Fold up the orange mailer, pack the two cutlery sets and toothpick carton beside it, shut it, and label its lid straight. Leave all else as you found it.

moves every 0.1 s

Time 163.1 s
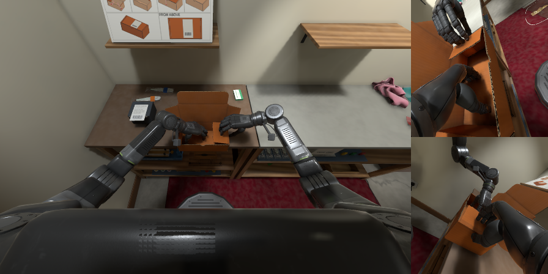C559 R532642340454589501411454500035t515522625i521572625m504571625r488573622l472575609e597615271 L493659341501600501404501471077t515500625i521412626m504404625r487403622l472403606e422617277 E500558

Ri499500500m501501501
Ri500499500
R498505502499500496500m501502502
R497512502499500491500m500502501
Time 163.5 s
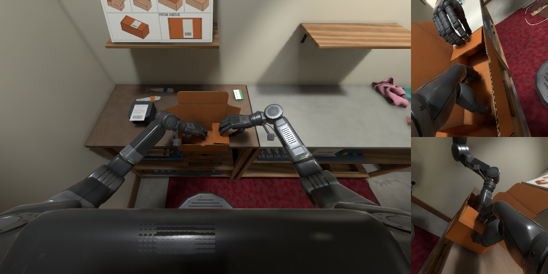C559 R531643340457591500409457501035t515522625i521572626m505572626r488573622l472575609e597615271 L493659341501600501404501471077t515500625i521412626m504404625r487403622l472403606e421617277 E500558

R496517502500500487500
R496519501500500485500
R496519501500500483500m500499500r500499500
R497518502500500482500
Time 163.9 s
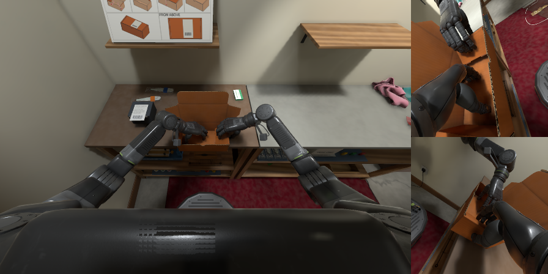C559 R531651340478598500402478500036t515522625i521573626m504573626r488572622l472575609e597614274 L493659341501600501404501471077t515500625i521412626m504404625r487403622l472403606e422617277 E500558

R498518502500500482500t500504499i500496499r500495500l501494500
R498518502500500482500t500508499i500494499m500498499r500494500
R498514501500500486500l500495500
R500507502500500493500t500506499m500498499r500499500
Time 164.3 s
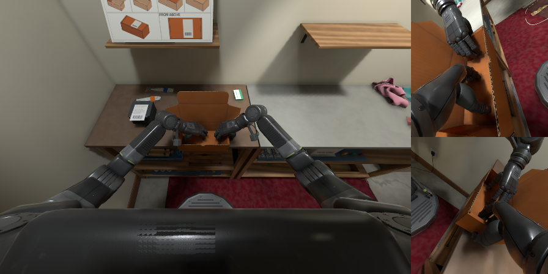C559 R531657340500600500400500500028t515526624i521568625m504571625r488567622l472569609e595613278 L493659341501600501404501471077t515500625i521412626m504404625r487403622l472403606e422617277 E500558

R501502501t501507499i500497500m500498500r500499500l500498500
R502501501t501508498i500496499m500497500
R502500501t501508498i500494499r500498499l500498500
R501499502t501509498i499493499m500497500r500497499l500498500
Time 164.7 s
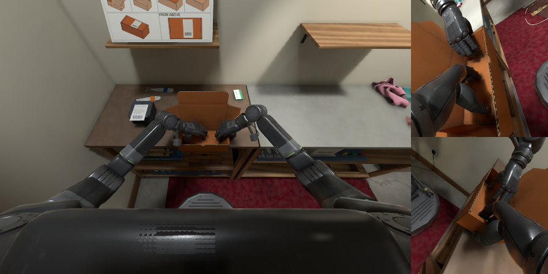C559 R532657340500600500400500500025t515529623i521568625m504569625r488567622l472567609e595612278 L493659341501600501404501471077t515500625i521412626m504404625r487403622l472403606e422617277 E500558

R501498502t501510498i499492498m500497499
R501497502t501511497i499491498m500496499
Rt501513497i500490498m500496499l500499500
R500496502t501513496
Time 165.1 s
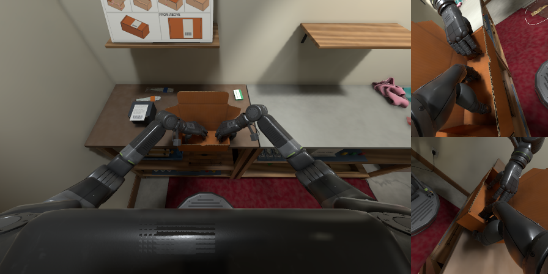C559 R532657340500600500400500500022t515530624i521567626m504568625r488567621l472565609e595612278 L493659341501600501404501471077t515500625i521412626m504404625r487403622l472403606e422617276 E500558

R500495501t501515496i500488497m500495499r500497499l500498500
R501494501t501516495i499487496m500494498
Rt501518494i499487496l500498500
R500495502t502519494i499486496m500494498
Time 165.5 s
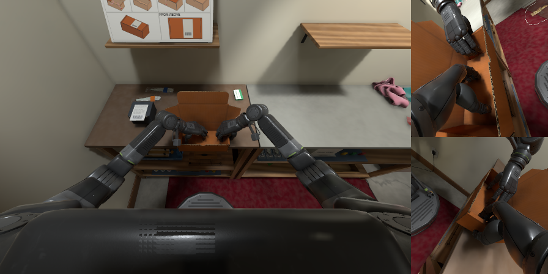C559 R532656339500600500400500500020t515531624i521566625m504567625r488566621l472563609e596612278 L493659341501600501404501471077t515500625i521412626m504404625r487403622l472403606e422617276 E500558

R500494502
R500493502t502520493i500486496m500494498r500498500
Rt502521492i500486495m500494498l500499500
Rt502522492i500486496
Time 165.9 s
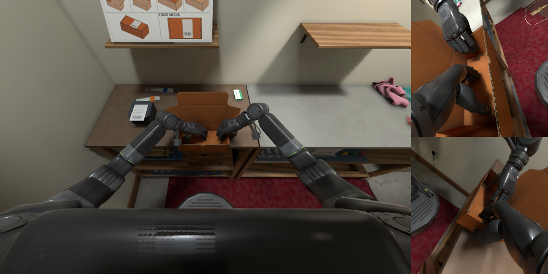C559 R533654340500600500400500500014t516534623i521562625m504563624r488563621l472562609e596612278 L493660341501600501404501471081t515502625i521406626m504405625r487403622l472403606e421617276 E500558

Rt502522491i499485495m500495498r500498500l500499500
Rt502524491i499485495m500494499l500498500
R498498501t502525490i499485495r500498500
Rt502526489i500485495m500495499r500498500
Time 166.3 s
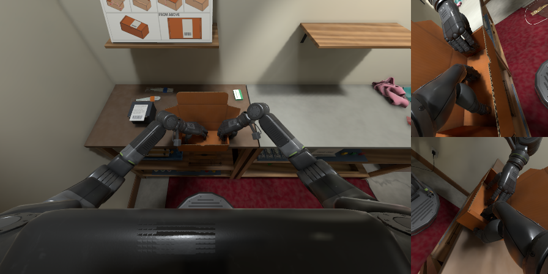C559 R533654340500600500400500501005t515537623i520557624m504558623r488561621l472560609e596612278 L493660341500600501404501471081t515502625i521406626m504405625r487403622l472403606e421617276 E500558

Rt502526488m500495498r500498500l500498500
Rt503527488i499487495r500498499l500497500
Rt503528487i499486495m500495499r500498499
R496500501500500499500t502524490i499488496m500497499r500499500
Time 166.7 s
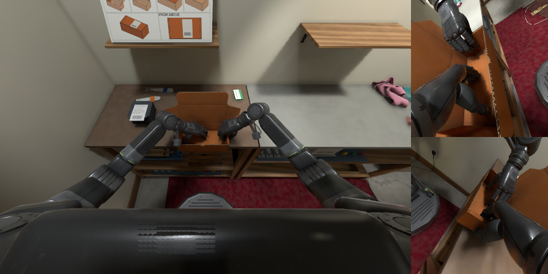C559 R533654340500600500400500501004t516538623i521556625m504557624r488559620l472557609e596612278 L493660341500600501404501471081t515502625i521406626m504405625r487403622l472403606e421617276 E500558

R496502501500500498500t501520491i500491496r500500501
R496503500500500498500t501518493i499492497m501499499
R497505501500500498500t500516494i499493497
R497506501499500497500t500515495i499494498r500499500
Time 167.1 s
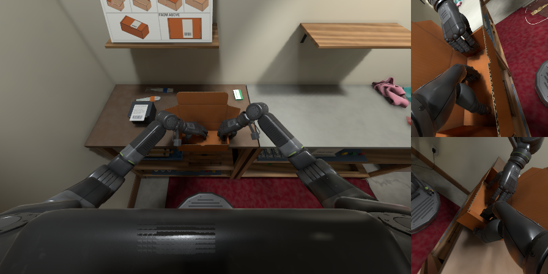C559 R533655340503600501400503501005t515537623i521556624m505557623r488559621l472557609e596612279 L493660341500600501404501471081t514502625i521406626m504405625r487403622l472403606e421617277 E500558

R497508501499500497500t500514495i500495498m500499500
R497509501499499497500t500513495
R498510500500499497500t500513496i500496499m500500501
R498512500500500495500
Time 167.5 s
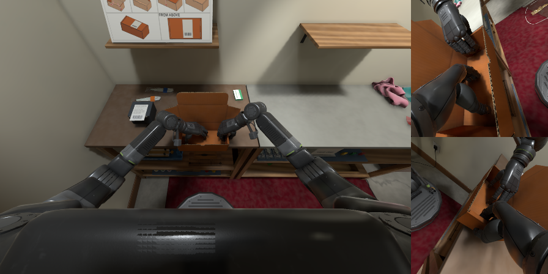C559 R533656340507600501400507501005t515537623i521556624m505558624r488558621l472557609e595611280 L493660341500600501404501471081t514502625i521406626m504405625r487403622l472403606e421617277 E500558

R497512500499500494500t499512496
R496511500499500492500t500512496m500499499
R496510500499500492500
hold
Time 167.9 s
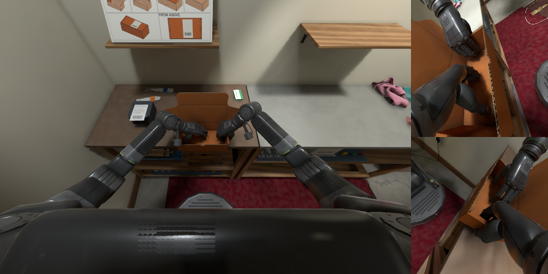C559 R533658340516599501401516501006t515536624i521556624m505557623r488558621l472557609e593611282 L493660341500600501404501471081t514502625i521406626m504405625r487403622l472403606e421617277 E500558

R498507500t501512496i500497499
hold
hold
R499505499499500501500t500506498i500499499
R499503499499500504500t499500500i499500500
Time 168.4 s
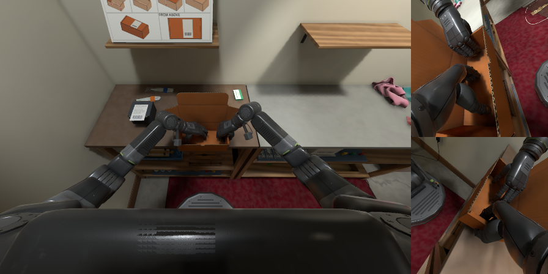C559 R533658340515599500401515501006t514535624i521556624m505557623r488558621l472557609e593611282 L493660341500600501404501471081t514502625i521406626m504405625r487403622l472403606e422617277 E500558

R499502500499499506500t500499500i500501500m500501500r500501500l500501500
R499501500500499506500
R500500500500500506500t501500499i500502500m500502500r500502500l500502500
R500499500499500506500t500502499i500501500m500501500r500501500l500501500
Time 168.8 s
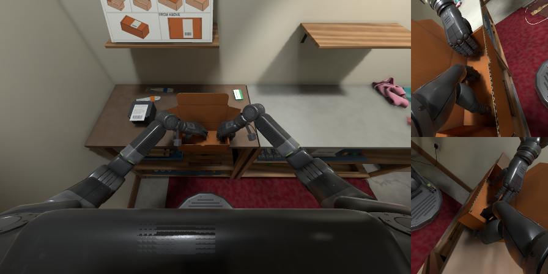C559 R532657340506600501400506501011t514532624i521558624m505559623r488560621l472559609e594612279 L493660341500600501404501471081t515502625i521406626m504405625r487403622l472403606e422617277 E500558

R501498501499500506500t501496500i500507501m500507501r500507500l500507500
R501494501500500506500t501488500i500513501m500513501r500510500l500514500
R502476501500500506500t501487500i500513500m500512501r500511500
R505457501500500507500t500498500i500502500m500501501r500502501l501504500
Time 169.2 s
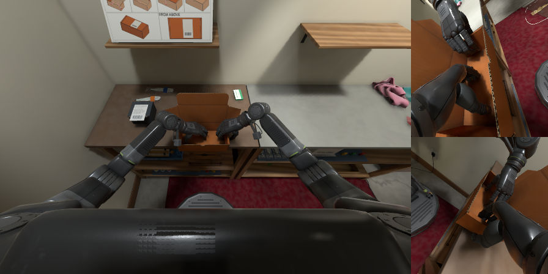C559 R533651340497600500400497500035t515521624i521570625m505571625r488570621l472571609e597612278 L493660341500600501404501471081t515502625i521406626m504405624r487403622l472403606e422617277 E500558

R510451501500501509500t500498500i500503500m500502500r500504501l500505500
R515457501499501511500t500500501m499502500r500502500l500503500
R523469500499501515500t500499500l500503500
R531479500500502518500
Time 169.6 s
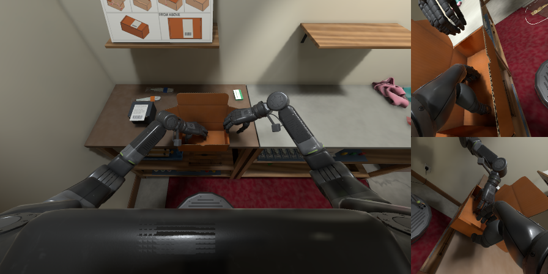C559 R540634339479598501402479502035t515522624i521572625m504572625r488572621l472575609e604608276 L493660341500600501404501471081t515502625i521406626m504405624r487403622l472403606e422617277 E500558

R538487503500504519500
R542490508500504519500
R541493518500504517500
R536496528500504514500
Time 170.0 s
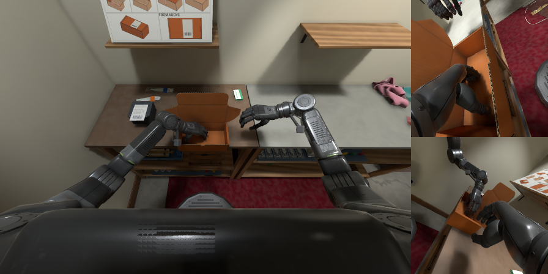C559 R556630344455589504411455507035t515522624i521572625m504572625r488572621l472575609e609608269 L493660341500600501404501471081t514502625i521406626m504405625r487403622l472403606e421617277 E500558

R521498541500502508500
R507500552500501503500
R497501556
R493501551
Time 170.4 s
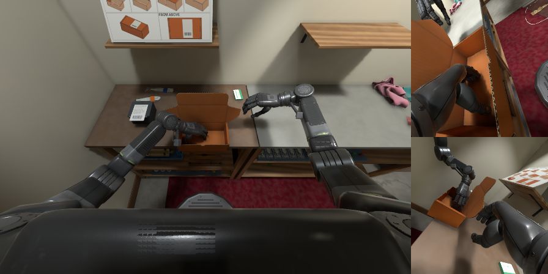C559 R559630363449586505414449508035t515522624i521572625m504572625r488572621l472575609e601602285 L493660341500600501404501471081t515502625i521406626m504405625r487403622l472403606e421617276 E500558

R483500532
R473501510
R472502494
R478501486
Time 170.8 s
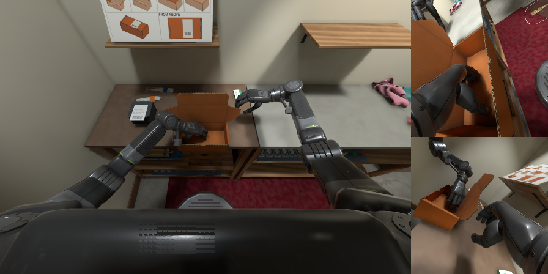C559 R550630367450587505414450508035t515522624i521572625m504572625r488572621l472575609e595601291 L493660341500600501404501471081t515502625i521406626m504405624r487403622l472403606e422617276 E500558

R487501480
R495501475
R497501473500503501500e516514469
R496501472500505503500e516515464
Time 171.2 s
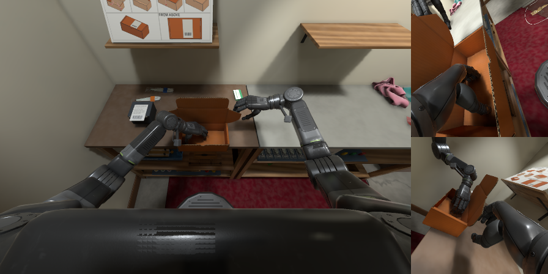C559 R548630356450586507414450510035t515522624i521572625m504572625r488572621l472575609e599607281 L493660341500600501404501471081t515502625i521406626m504405624r487403622l472403606e421617276 E500558

R494501474500508504500
R491502476501511506500
R488502481502514507500
R486502485502516508500i501501501
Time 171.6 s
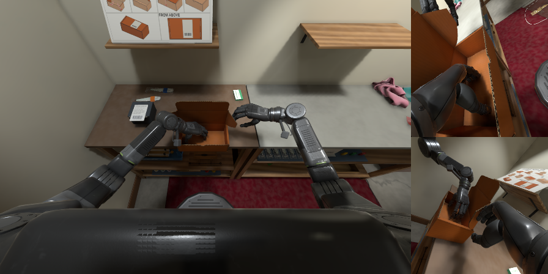C559 R544631348445582518422443524035t515522624i520570625m504572625r488572621l472575609e603614265 L493660341500600501404501471081t515502625i521406626m504405625r487403622l472403606e421617276 E500558

R483503489503517510500i502501501
R482503493504517510500i502502501
R481503496504516509500
R480503500504515507500i501503500
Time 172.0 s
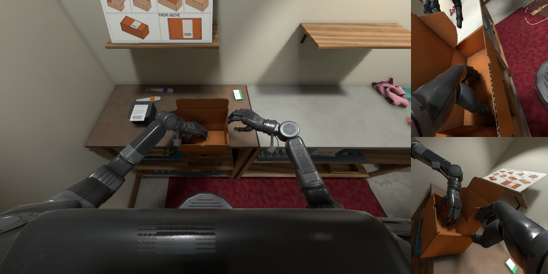C559 R537631345441573535437432537035t515522624i522570626m504572625r488572621l472575609e598622249 L493660341500600501404501471081t514502625i521406626m504405625r487403622l472403606e421617277 E500558

R478503504502513504500
R478502507501511502500
R485501506500507500500
R492501504500503500500i499500500m501501501
